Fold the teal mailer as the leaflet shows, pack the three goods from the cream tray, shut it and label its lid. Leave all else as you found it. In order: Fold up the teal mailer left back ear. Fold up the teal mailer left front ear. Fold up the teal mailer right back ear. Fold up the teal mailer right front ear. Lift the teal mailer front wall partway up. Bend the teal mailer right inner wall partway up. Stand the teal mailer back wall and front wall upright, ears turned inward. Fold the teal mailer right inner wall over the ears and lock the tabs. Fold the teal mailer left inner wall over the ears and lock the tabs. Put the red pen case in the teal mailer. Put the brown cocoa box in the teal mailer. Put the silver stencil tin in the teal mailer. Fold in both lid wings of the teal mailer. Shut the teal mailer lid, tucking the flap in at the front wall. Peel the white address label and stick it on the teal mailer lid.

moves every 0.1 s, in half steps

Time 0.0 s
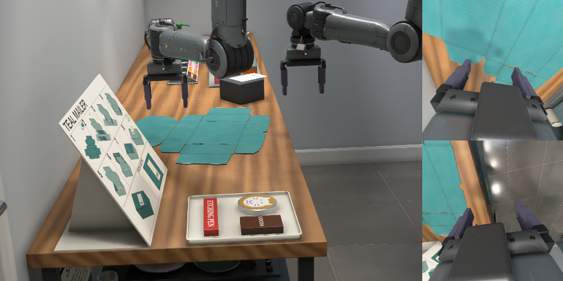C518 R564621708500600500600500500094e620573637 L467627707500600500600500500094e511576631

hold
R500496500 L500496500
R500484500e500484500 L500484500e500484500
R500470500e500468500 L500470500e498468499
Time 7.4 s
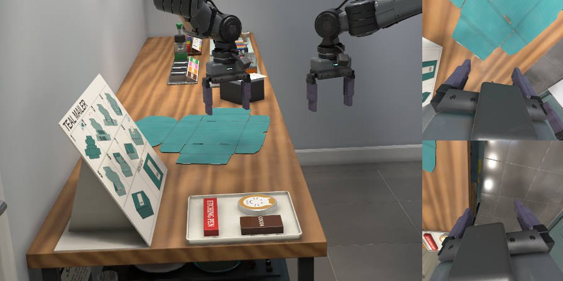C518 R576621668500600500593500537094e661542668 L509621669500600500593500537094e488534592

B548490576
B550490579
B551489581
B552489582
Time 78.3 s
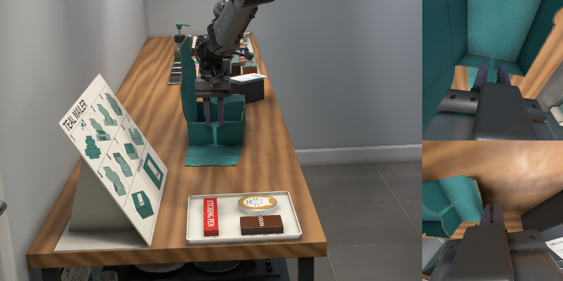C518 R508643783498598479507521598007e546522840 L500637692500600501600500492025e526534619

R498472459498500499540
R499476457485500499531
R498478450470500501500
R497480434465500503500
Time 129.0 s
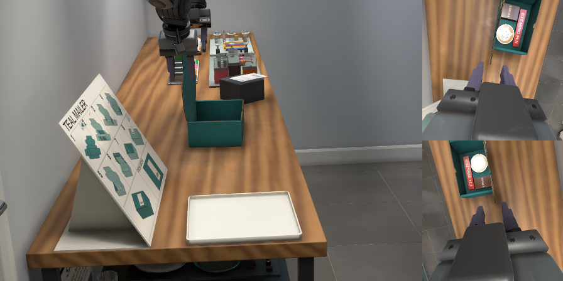C518 R487598766497587451400500507040e549520841 L481599677502593538600500493040e490497584

hold
hold
hold
R495538482500498496500 L499540520500500496500
R492570467501498494500 L499574535499498493500
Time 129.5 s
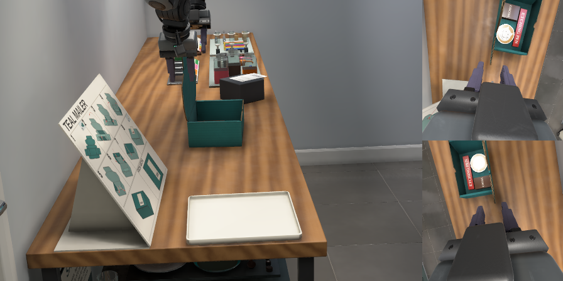C518 R487602765498587451400501506040e548522839 L481602679504593537600499493040e491501586

R492560467500498496500 L499564533
R498536481501500498460 L500538518501498498460
R500518491 L499518506
L499506502500500500500
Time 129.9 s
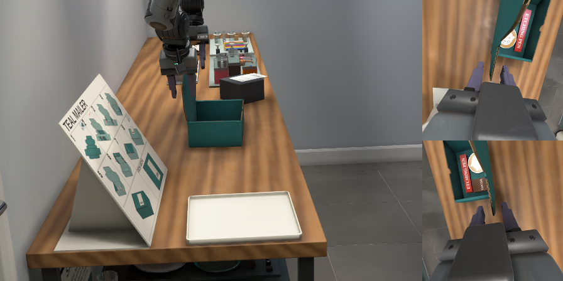C518 R486611760500587452400503506040e545529833 L481612684505592538600496495040e492511591

L500500500
hold
hold
hold
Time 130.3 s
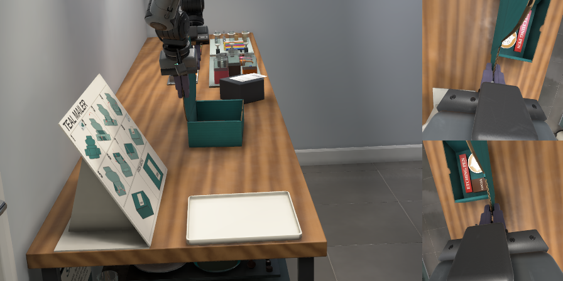C518 R486611760500588452400503506009e546529833 L481612684505592538600496494007e492511591

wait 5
L499498497
hold
hold
hold
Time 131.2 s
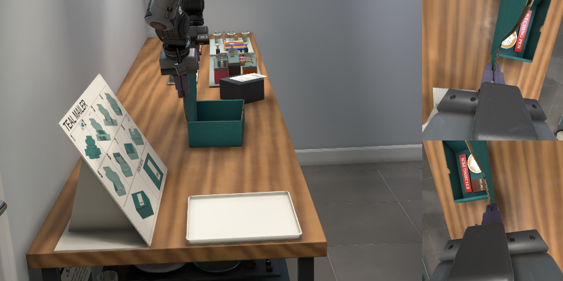C518 R486611760500588452400503506002e546529833 L481612684505593538600496494006e492511591

R511500501500522500500 L509498500500478500500
R521500497502546501500e580478490 L517498502498454499500
R532500493502556501500 L528500502499444502500
R528498489501556503500 L524500505498444504500
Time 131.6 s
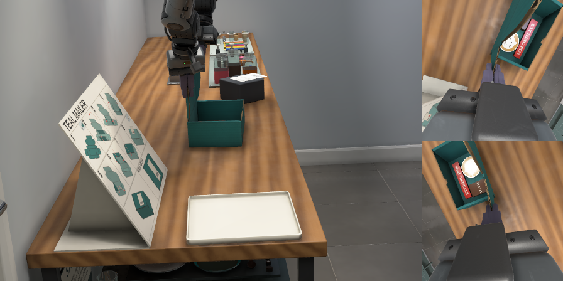C518 R490611759486588454406502533002e559525831 L484612684495593537598497521006e498510590

R524500487501556503500 L522498509499444502500
R523500485501556503500 L523500511499444502500
R522500482500556504500 L523500513500444504500
R523500480499556506500 L522500515500446504500
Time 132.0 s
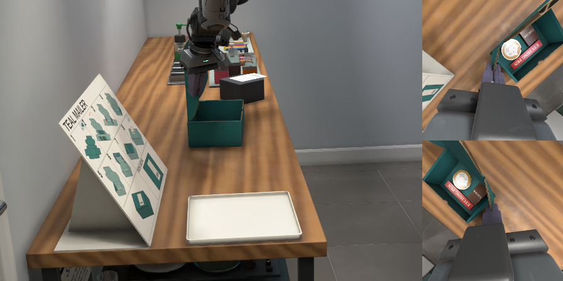C518 R494611757469588463424500564002e577519821 L488612685480593532584499555006e511514593

R522502477499556506500 L521502517500446504500e569540545
R518504476499556506500 L521504517500444504500e573542555
R517504475497556507500 L520502519501444507500e578542564
R516504477497554507500 L519502520503446508500
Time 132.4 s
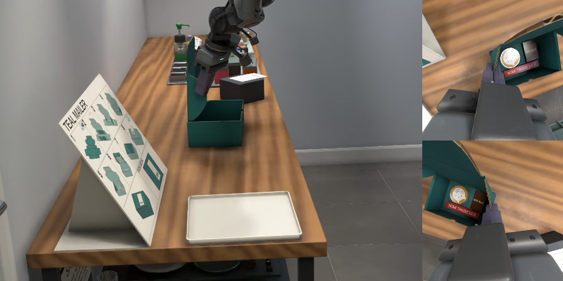C518 R498612752453586480457498590002e591516801 L492613688466592521554501584006e526522604

R514504476497554510500 L515504523503446508500
R510504474497556510500 L514504522505446509500
R509504473495556511500 L511504523506446510500
R508508475494550513500e495504429 L510506520507448512500
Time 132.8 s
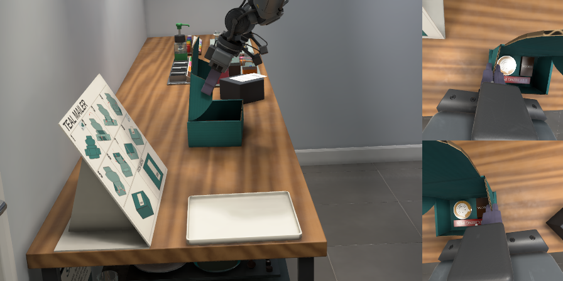C518 R502613746442581503503499600002e595514778 L496614693453588505511500599006e541528620

R517518484496530527500e489510477 L518514513507468528500
R528528493501510543500e489514504 L527524504505490545500e535498543
R534536499504498551500e481524502 L534530499503502553500e536498549
R530540501508492553500e469536485 L530534497501508554500e537504567
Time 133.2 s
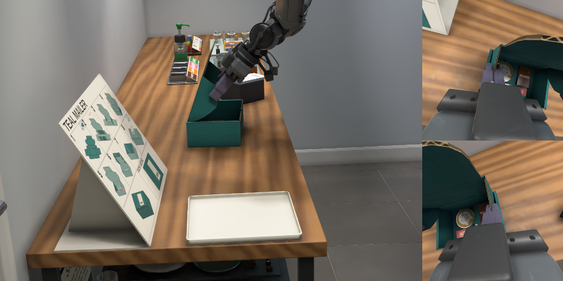C518 R507618744421561510516504599002e592517775 L501619694429571501498496600006e550529633

R522540504512486548500 L522534495496514549500e531506582
R517536506513484542500 L519530494492516543500e523508591
R510522503508490524500 L512518497494512526500e511506565
R504508500503496508500 L506508501e502504523
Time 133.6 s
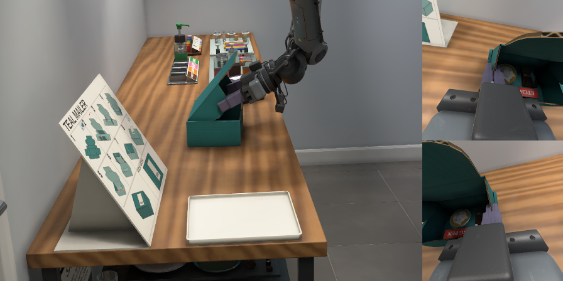C518 R511625745406534506506499600002e582526770 L505625693411546507508501600006e554531649

R501502498
L500500500500500500500
hold
hold
L500498500500500500516
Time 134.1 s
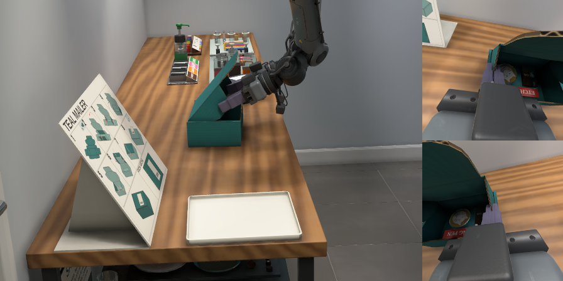C518 R511625745406534505505499600002e582527770 L505625693411546507508501600006e554531650

hold
hold
hold
L505498498
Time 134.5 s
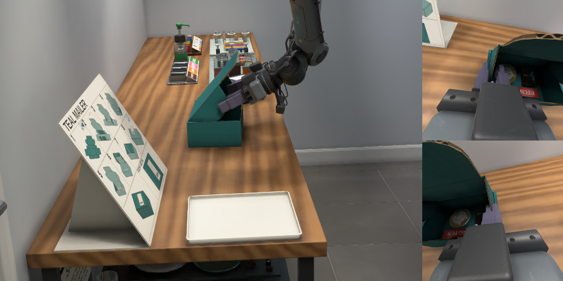C518 R511626745406534505505499600002e582527770 L505625693411545507508501600022e555531650

L537476493498504499500e528476484
L569452487496510498536e544454459
L564440473487526494500e527448400
L534436466480546490500e490448346
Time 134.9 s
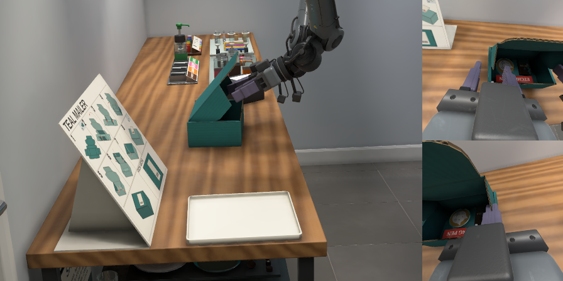C518 R511626745406534505505498600002e582527770 L516614689415549516523507597057e561523639

L509432464476558486500
L493426472474562485500
L474424485472566484500
L454426498472568484500
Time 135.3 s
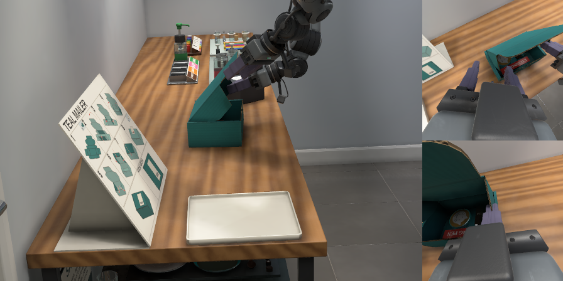C518 R511626745406534505505499600002e582527770 L514599684436565541566519573058e544510602

L444434519472568484500
L449450546472568484500
L462468568473570482500
L477488584473570482500
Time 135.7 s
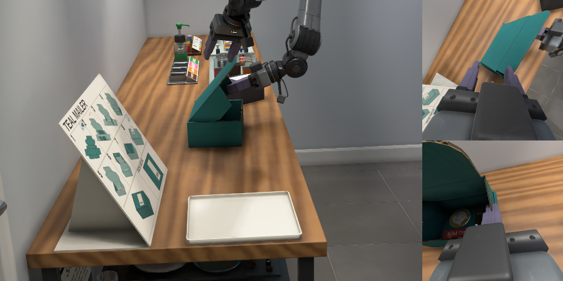C518 R511626745406534505505499600002e582527770 L505589693466580550593520532058e522505589

L486506589474562485500
L488522590480546490500
L496528572487526494500
L517524535495510496500
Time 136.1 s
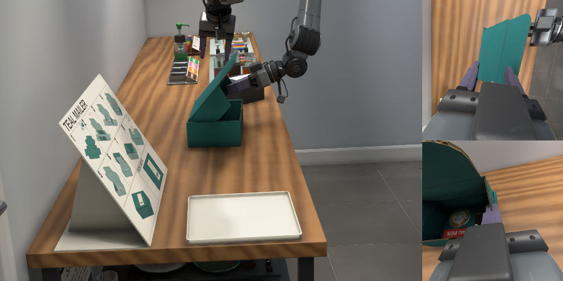C518 R511626745406534505505498600002e582527770 L503593712490589545599514494058e517521600

L532520507
L535522497
L527530500501500498500
L522538500500500496500
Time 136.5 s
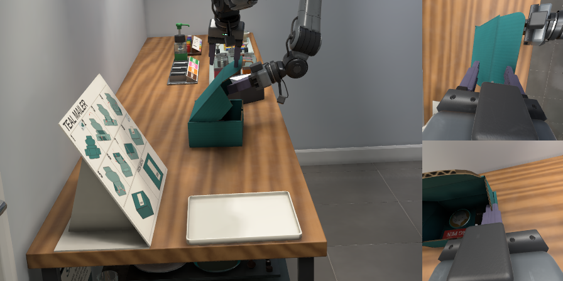C518 R511626745406533505505499600002e582527770 L509598711491589545599513493058e520522601

L516542499499500493500
L507544499498500490500
L500540500498500490500
L494536499500500491500
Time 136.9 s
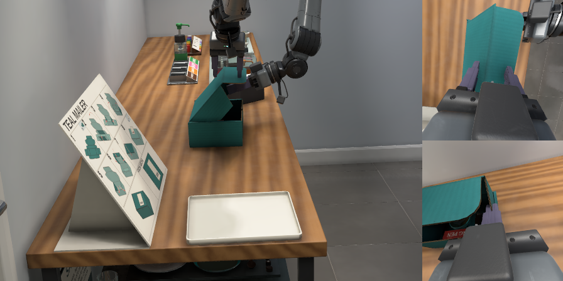C518 R511626745406533505505499600002e582527770 L511607711498590544600506493058e518524603

R500500500501502498518 L492528498499498493500
L494516499
L496508498
hold
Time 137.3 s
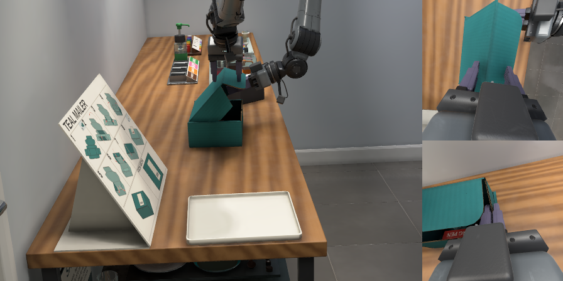C518 R511626745406533505505499600014e582527770 L511609711501590544600503493058e517525604

hold
hold
R517492506
R555478520
